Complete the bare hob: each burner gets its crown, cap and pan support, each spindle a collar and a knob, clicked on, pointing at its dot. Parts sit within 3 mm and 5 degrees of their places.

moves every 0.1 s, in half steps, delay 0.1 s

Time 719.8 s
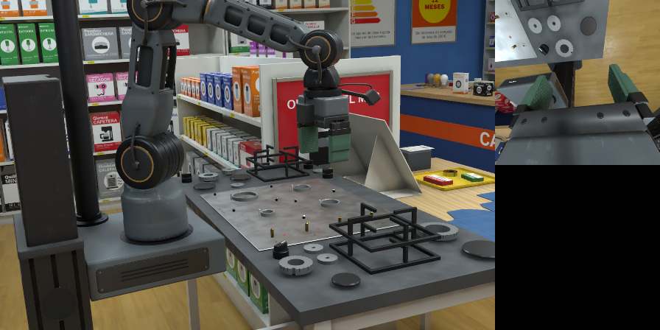C513 R528561503500600500541500409094e452486530

hold
R497514503500496500500
R491534507500492500500
R484564513500482500500
R478594517500468500489
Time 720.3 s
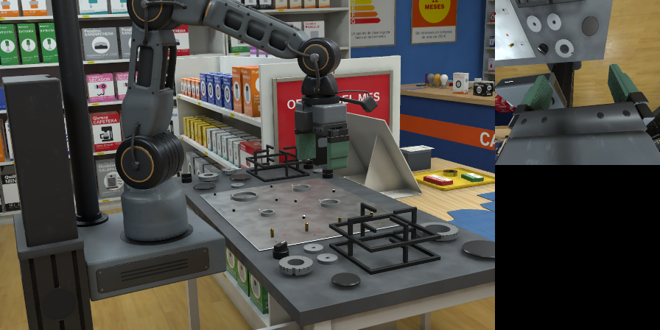C513 R527566504500600500544500410094e452486530

R472616521500456500500
R471622523500448500500
R469618524500448500500
R470616522500454500500
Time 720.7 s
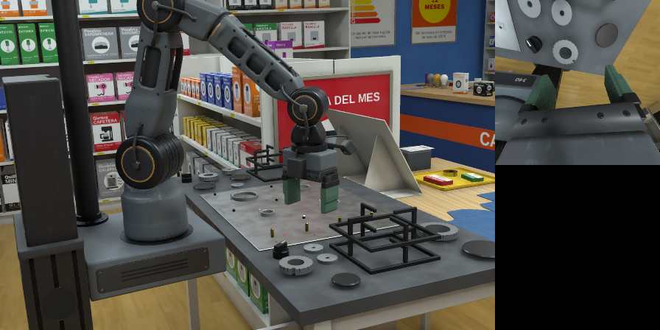C513 R521590508500600500571500430083e457487529

R475598518500466500500
R483570515500478500500
R490538509501490498500
R495514502
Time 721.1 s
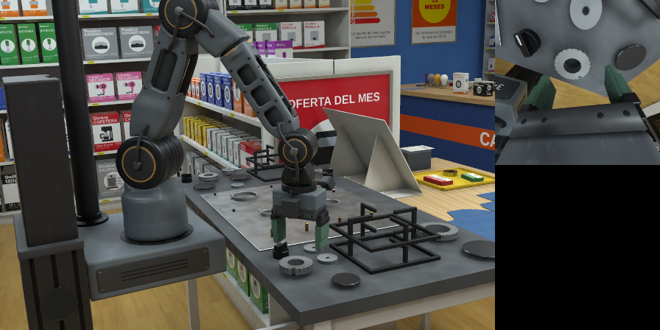C513 R516609512500600500585500448083e469490526

R498502499500500500500
hold
hold
R497510501
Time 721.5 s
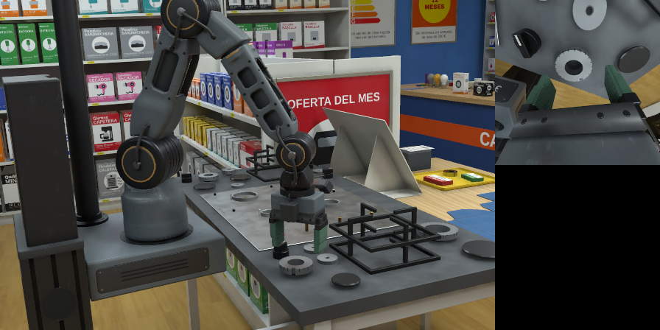C513 R516609512500600500585500448083e469490526

R492524503
R491540505
R494546504
R497542501
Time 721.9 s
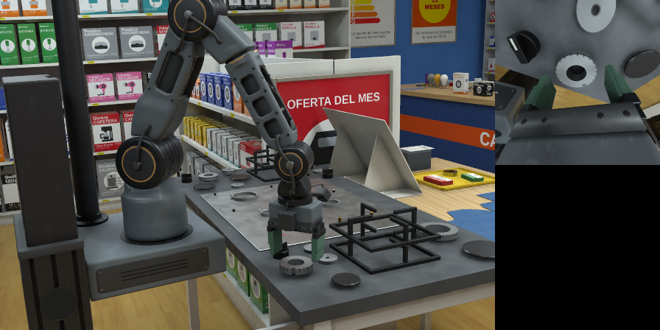C513 R514615513500600500585500448083e472492525

R497532501
R500520500
R500508500
hold
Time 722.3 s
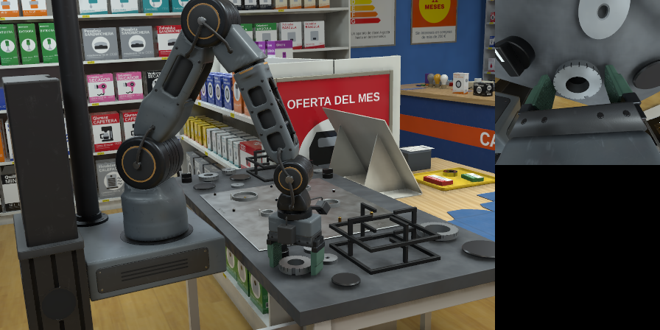C513 R514621513500600500585500448083e478495524

R500498500500500500473
R500500500
hold
hold
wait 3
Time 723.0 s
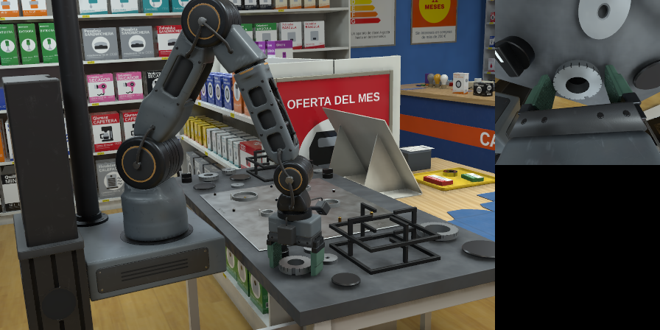C513 R514621513500600500585500448083e479495523

hold
hold
hold
hold
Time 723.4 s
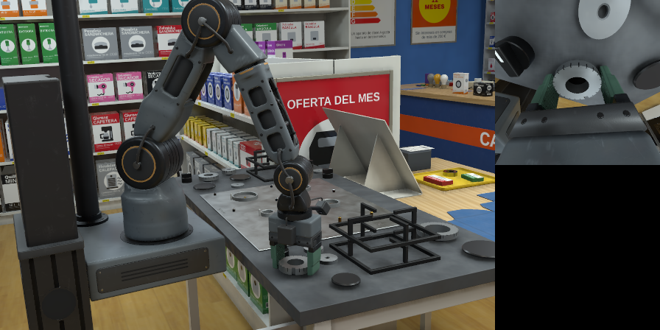C513 R514621513500600500585500448068e479495523

hold
R500480500
R501456503
R503422508
R505396519
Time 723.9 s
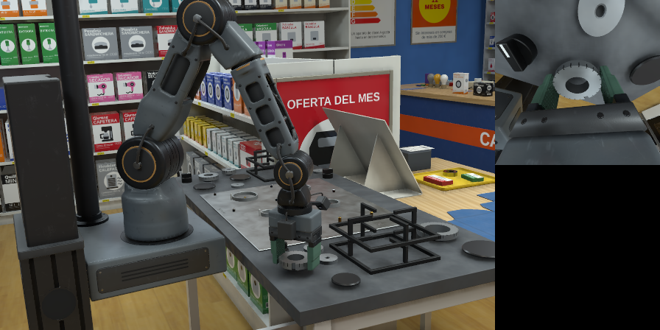C513 R514617513500600500585500448068e475493525

R513390544500504500500
R521404571500510500500
R532446599500520500500
R539484619502526501500
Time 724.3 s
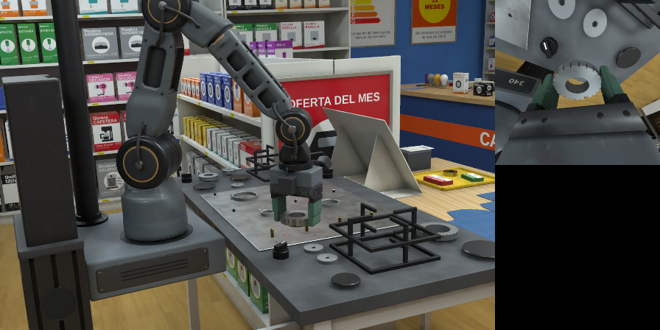C513 R517596522500600499583499445068e457486532

R541508629502532501500
R541514629502536501500
R540516630503538499500
R540518630503540499500
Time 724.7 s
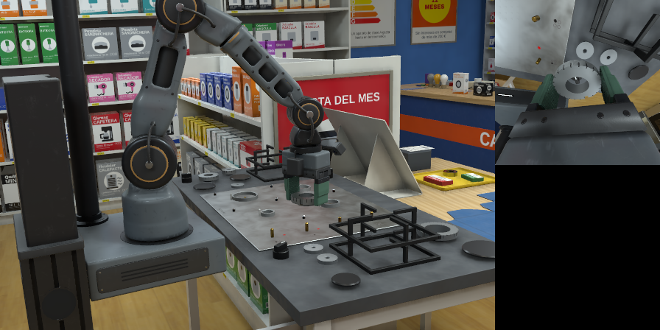C513 R526595550500600499567500425068e466489540

R539518630502542501500
R539518630500542500500
R539516628501542498500
R539516628503542499500
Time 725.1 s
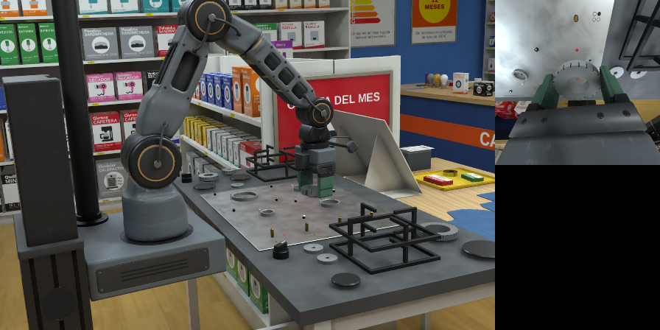C513 R533598574500600499545499411068e474494549

R539518628503540499500
R541518629500536500500
R539518628500530500500
R535516617503526499500
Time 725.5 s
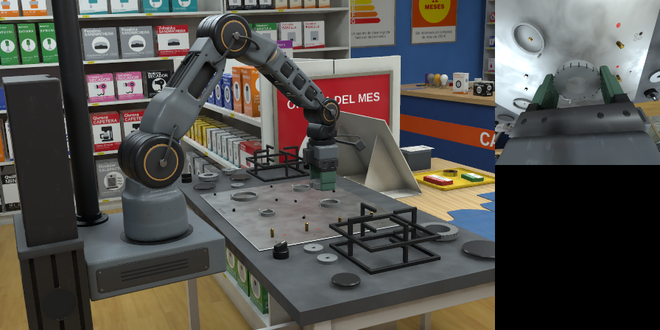C513 R543602603500600499515499401068e486507566

R527514593503520499500
R518510563503512499500
R509506532
R504502510
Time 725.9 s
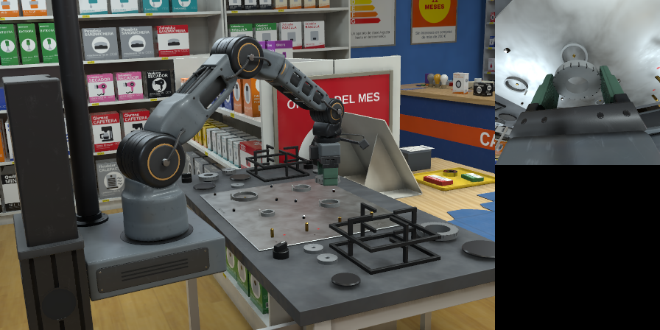C513 R547604620500600500504500400068e489515573

R502500501500500500500
hold
hold
R501512498
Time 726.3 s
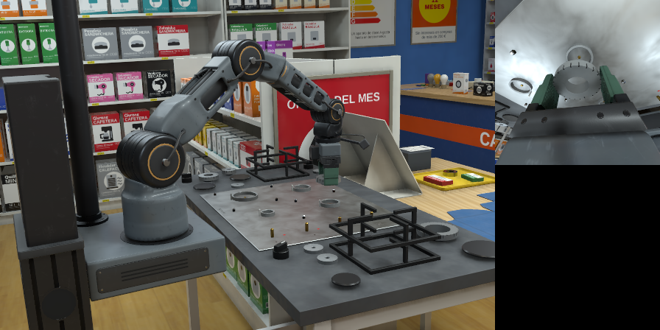C513 R548605621500600500503500400068e490516574

R502528494500502500500
R504544495
R504550495500502500500
R501544496
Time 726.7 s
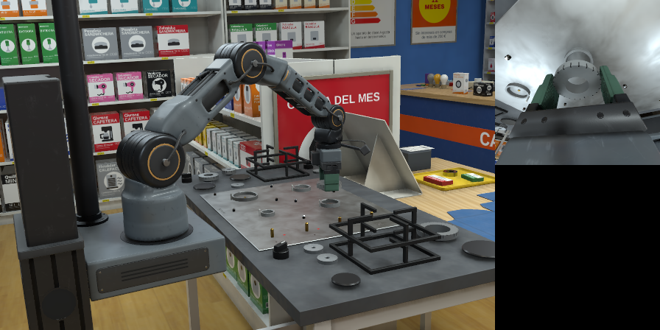C513 R549610620500600500502500400068e491518575

R501532498
R500524500
R500520500
hold
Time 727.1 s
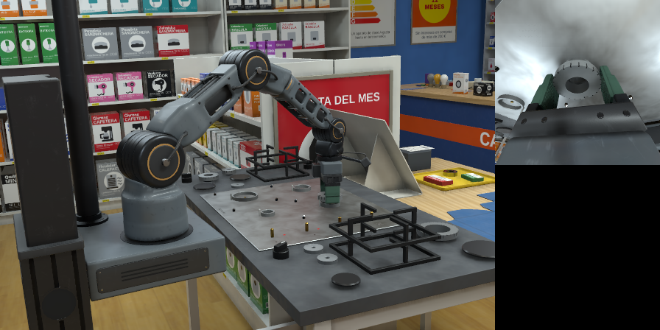C513 R549618620500600500502500400068e494522576

R500502500
hold
hold
R500500500500500500510
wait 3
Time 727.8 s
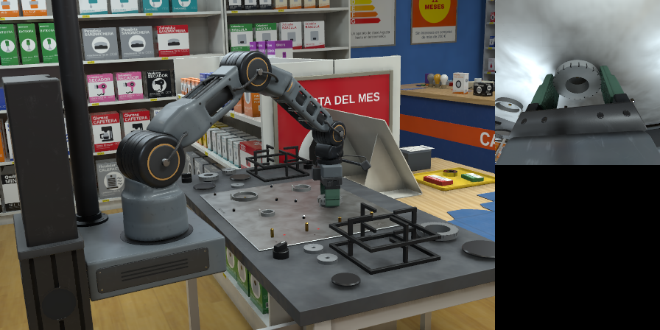C513 R549619620500600500502500400068e494522576

hold
hold
hold
hold
R500480500500500500509
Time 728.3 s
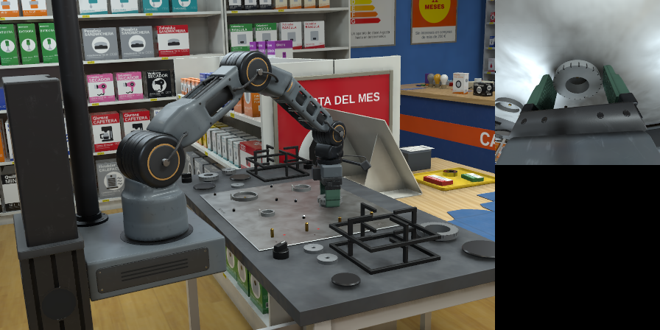C513 R549619620500600500502500400078e494523576

R494460504
R464448525
R429452547
R405470565500498500500
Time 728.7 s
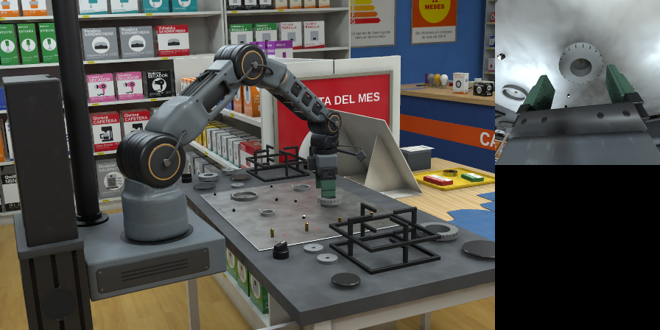C513 R544611623500600500502500400087e491518576

R396490572
R392502575499498502500
R390504575499496502500
R390504575500496500500
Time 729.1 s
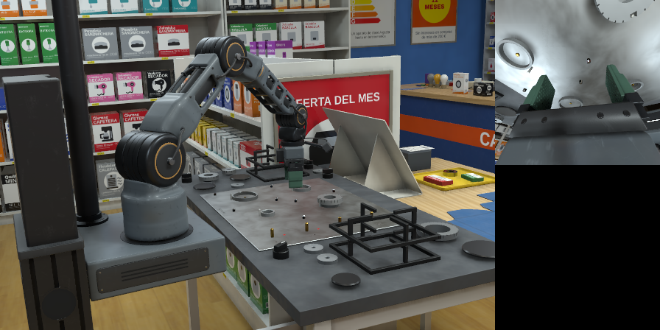C513 R519609640500600500504500400087e477513583

R390504575500496500500
R390504575
R390504575500496500500
R390504575
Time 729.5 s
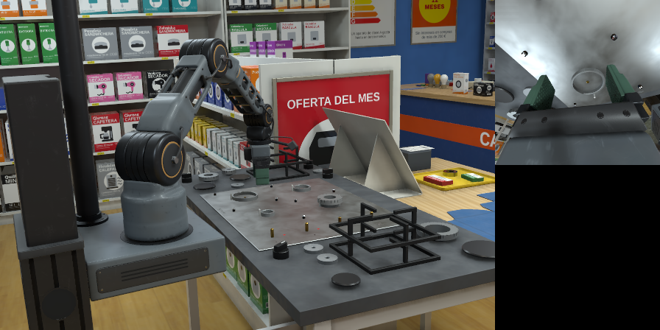C513 R499610654500600500506500400087e469514589

R390504575502496501500
R393504574501496503500
R391502573
R394502572500498500500
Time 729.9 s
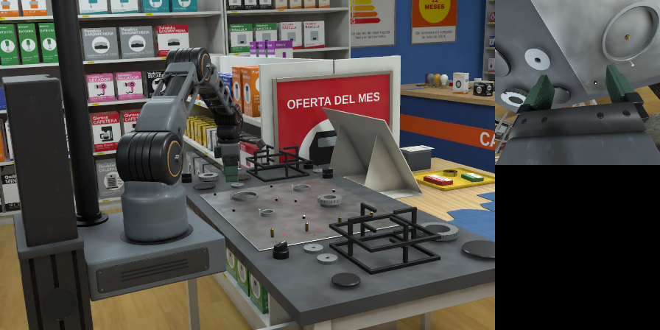C513 R476610670500600500509500400087e458519597

R400504568
R423504553502498501500
R449502536
R475500518
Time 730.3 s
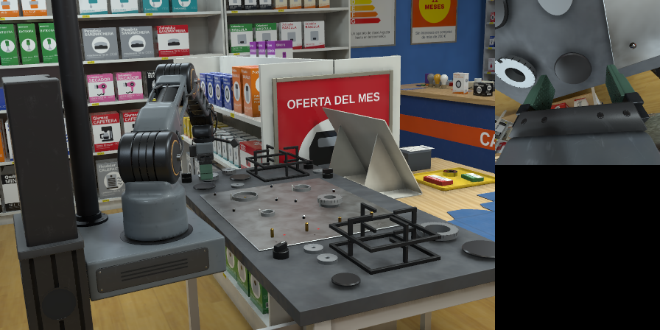C513 R457611683500600500510500400087e449529604

hold
R500500500
hold
hold
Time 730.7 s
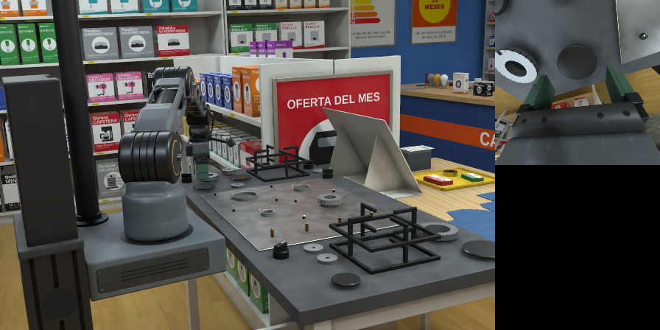C513 R455611684500600500510500400087e448531606

hold
R503514499
R504530500
R504542500
R504542501
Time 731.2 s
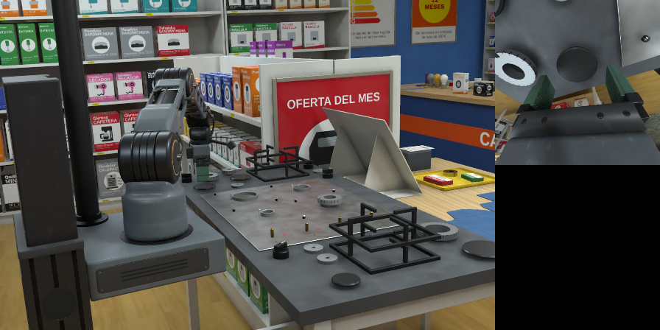C513 R455614684500600500510500400087e448532606

R502536501
R500526500
R500512500
R500504500
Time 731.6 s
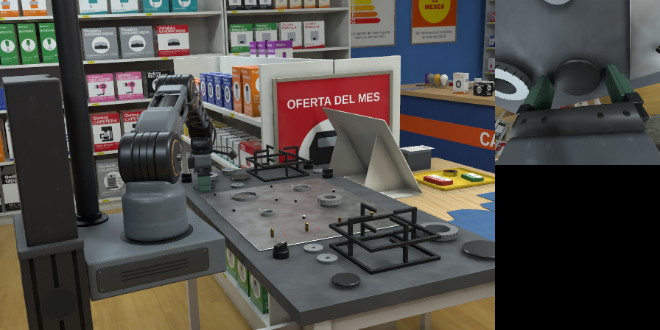C513 R456622684500600500510500400087e448536608

hold
R501500498500500500474
hold
hold
hold
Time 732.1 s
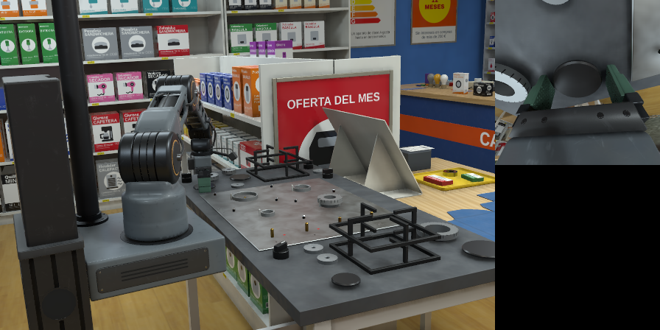C513 R456622684500600500510500400083e448536608

hold
hold
hold
hold
R502478501
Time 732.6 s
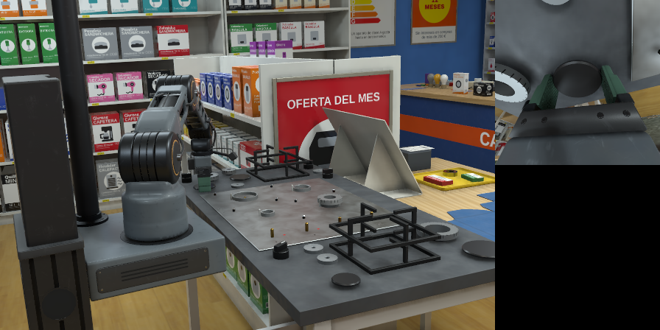C513 R456622684500600500510500400073e448536608

R506456496
R530432480
R558426458
R586442442
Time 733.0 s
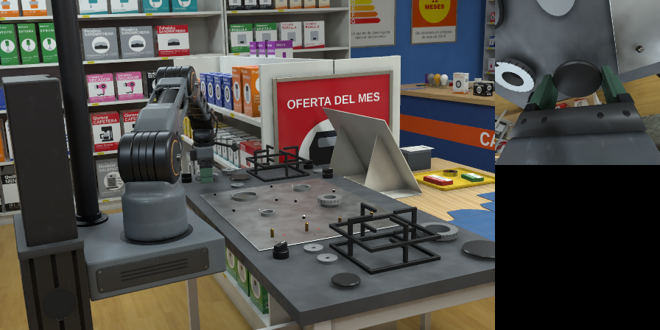C513 R460612681500600501510501400073e449531605

R603468431498498499500
R610488425
R612494424
R613496422
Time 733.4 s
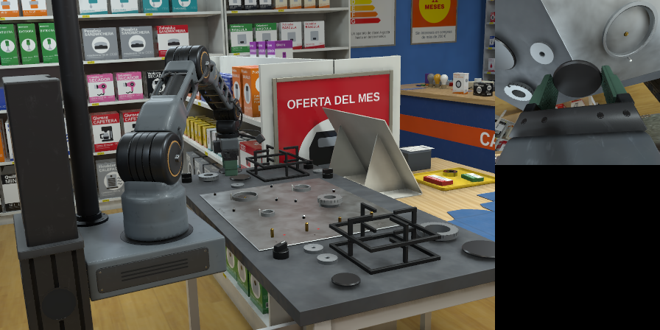C513 R481606667500600500511500401073e458518596

R613494422500498500500
R611494422
R610494424
R612496424
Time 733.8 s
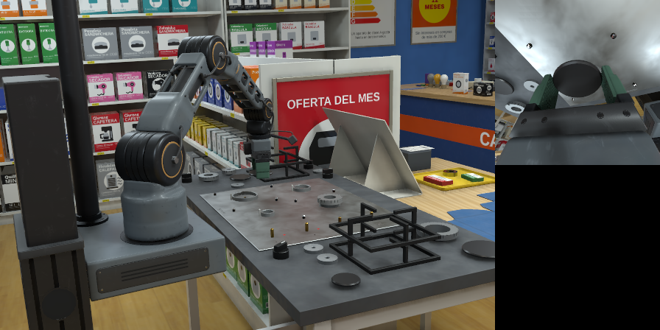C513 R507605649500600500512500401073e471512586

R612496424498498499500
R610494424
R610494424
R608496425
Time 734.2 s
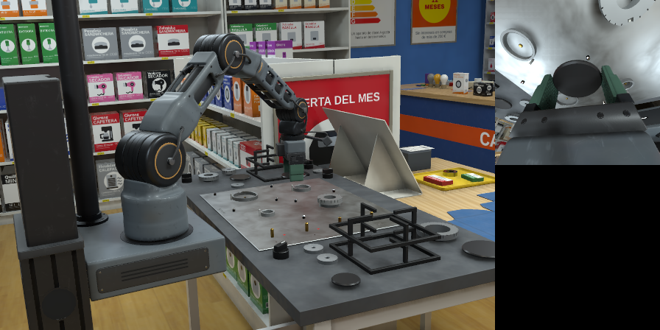C513 R528604635500600500513500401073e479512580

R602496429
R580496446
R553496463
R526498483
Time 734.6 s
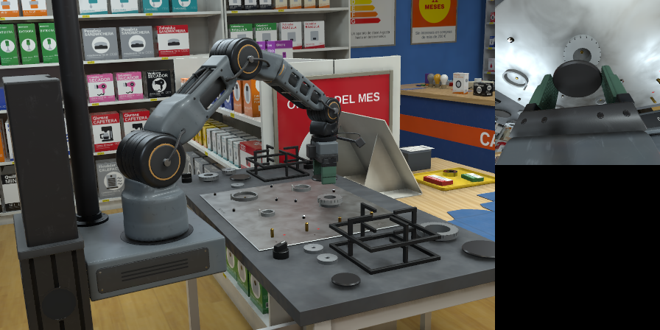C513 R547604622500600500513500401073e488515574

hold
R500500500
hold
R500502500
R500516500
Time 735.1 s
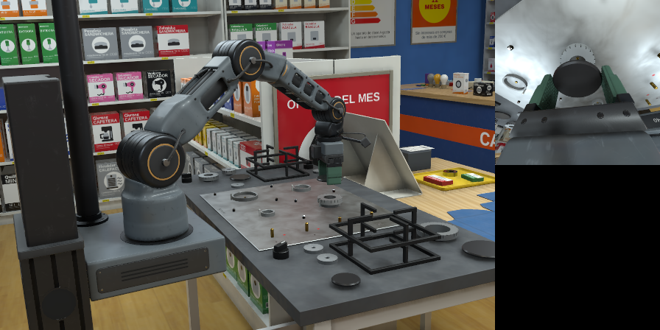C513 R549604620500600500513499401073e490516573

R500534500
R498548499
R498550499
R500540500
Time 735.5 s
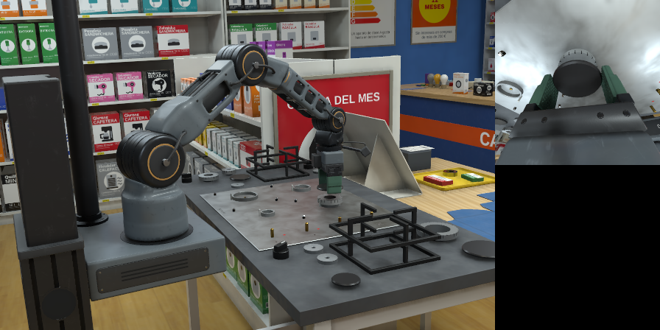C513 R549613620500600499513499401073e492520575

R500528500
R500514500
hold
hold
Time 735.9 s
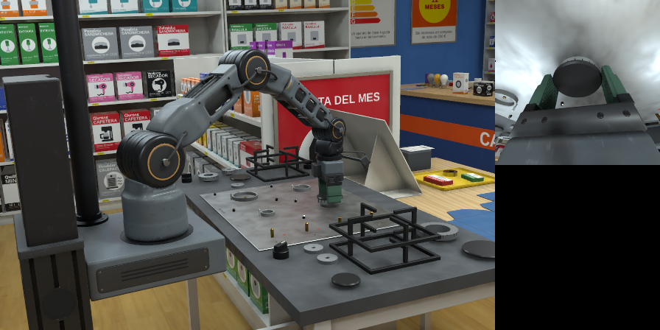C513 R549617620500600500513500401073e493521576

R500500500500498500510
R500500500500498500509
hold
hold
hold
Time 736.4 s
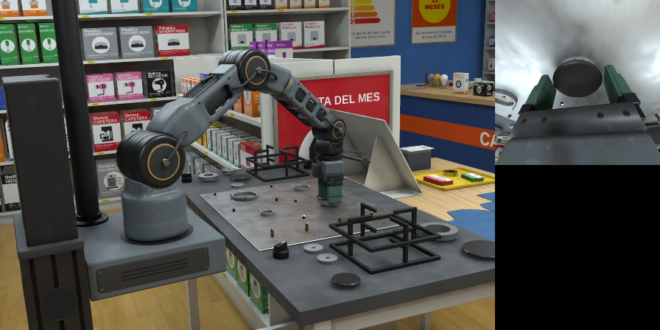C513 R549617620500600500514500401082e493521576

hold
R500480500
R500458494
R501434470
R504424441500500500460
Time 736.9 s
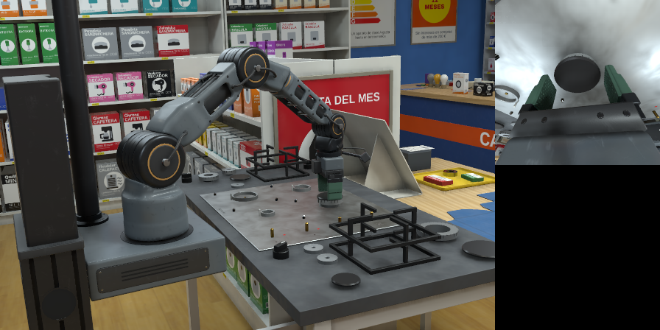C513 R549611619500600500514500401082e491517573

R506436410500498500460
R509458387499494502460
R509476374499492502500
R508484372500490500460
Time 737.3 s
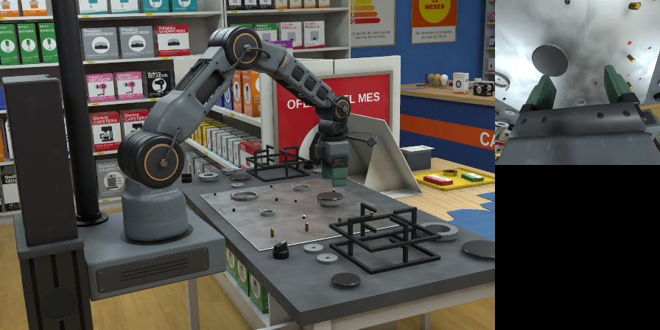C513 R550600603500600500516500401077e488508564

R506486371500490500460
R508484372500490500466
R509484370499490502500
R509486370497488501500
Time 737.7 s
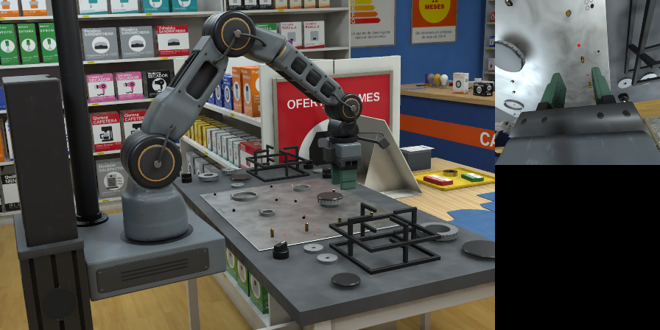C513 R552596576500600501523501403041e485500551

R507486369498490499500
R508486372498490499500
R509486374500492500500
R508488383499492502500
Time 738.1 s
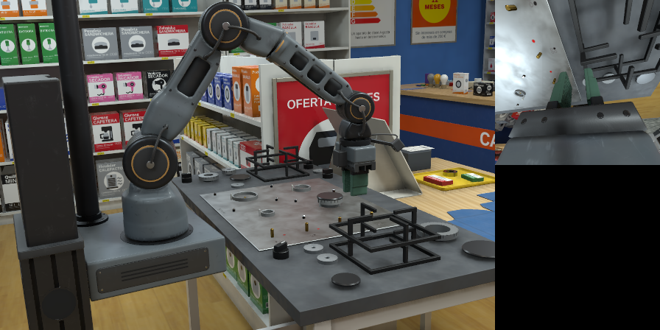C513 R553593546500600501531500405025e483497537

R505490407
R504492437
R504496469498498499500
hold
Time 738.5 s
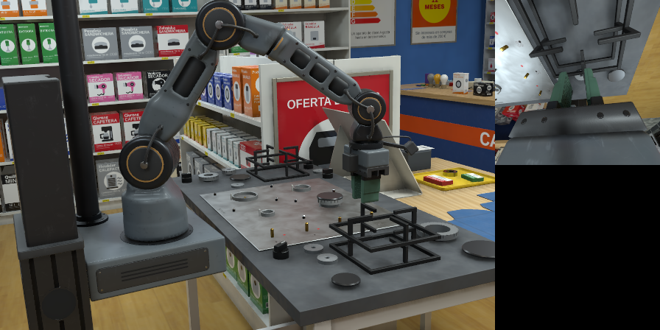C513 R554591529500600501533501406025e483497532

hold
hold
hold
R501516498
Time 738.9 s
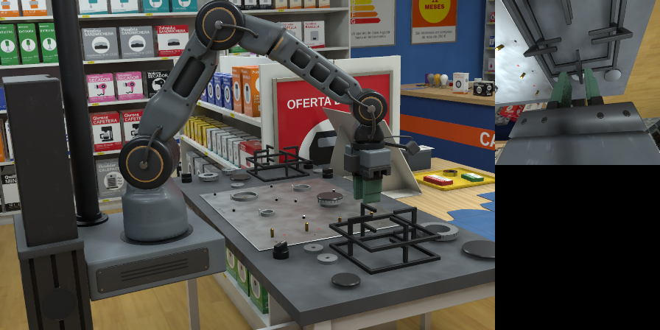C513 R554591528500600500534500406025e483497532

R503532499
R503544499
R502544501
R500536500
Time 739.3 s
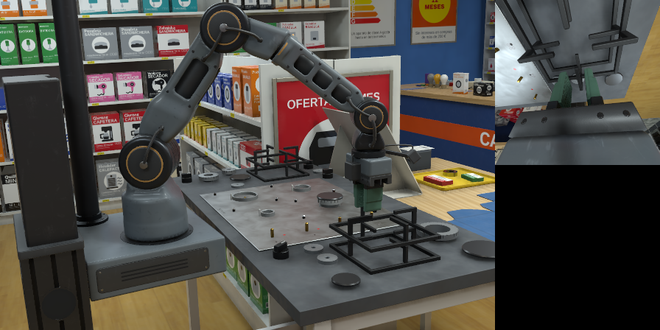C513 R555596528500600500534500406025e486499532

R500524500
R498514499
hold
hold
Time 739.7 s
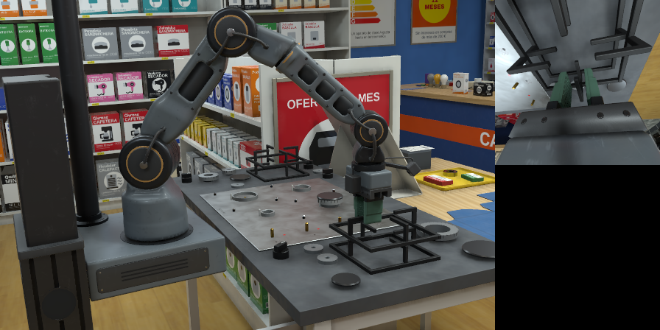C513 R555602528500600500534500406025e488501532

R500498500500500500475
hold
hold
hold
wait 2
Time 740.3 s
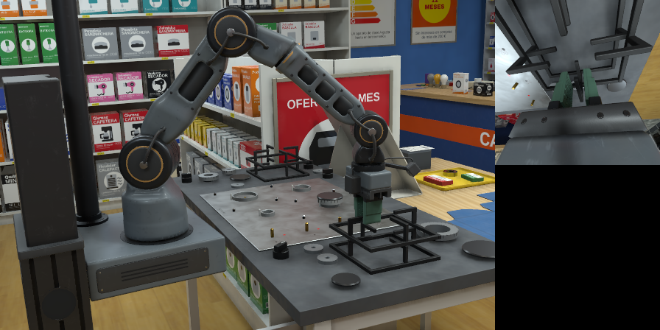C513 R555602528500600500534500406012e488500532

hold
hold
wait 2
R500486511
R495474528
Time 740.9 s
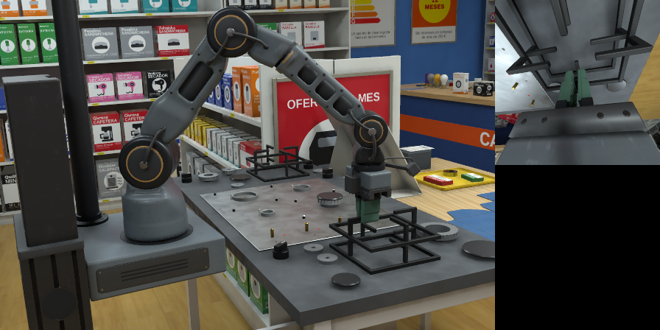C513 R555602528500600500534500406006e488500532

R490472567
R483480601
R481488624
R478492629
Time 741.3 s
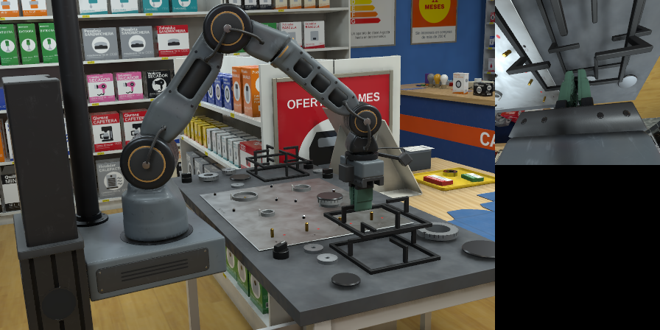C513 R552598544499600499534500406006e484498539

R478496631
R479496634
R479496634
R480496632
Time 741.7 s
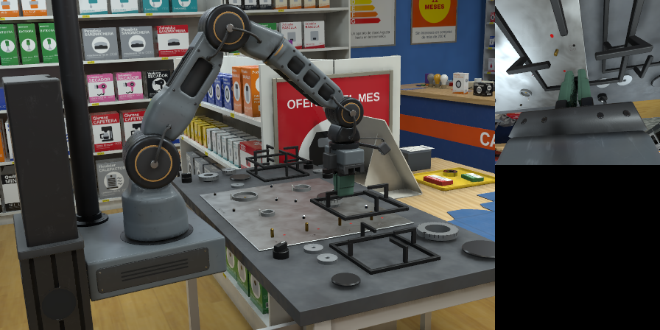C513 R548598568499600499534500406006e483498548

R480498632501502498500
R479498634
R478496629
R480496619
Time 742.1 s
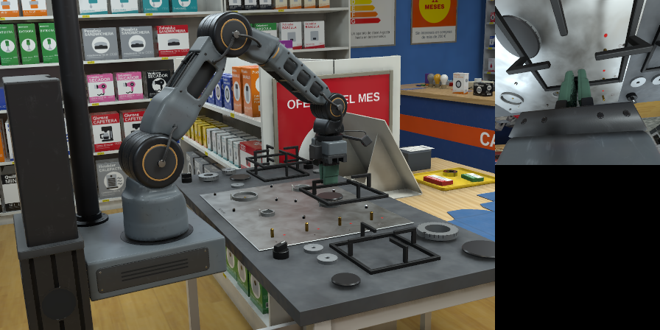C513 R543598599499600499533499406006e483503563

R486496594
R490498563
R496496533
hold
